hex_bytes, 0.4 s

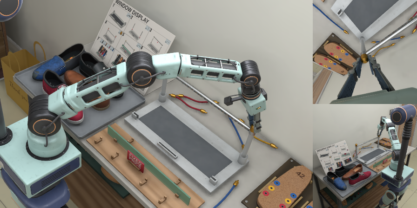R 480 1143 1147, 32 94 11, -33 0 94, 25. Base. Camera 1380, 7 68 73, 100 -10 0

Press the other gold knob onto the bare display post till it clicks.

7F08017DA800800800FF2800800800
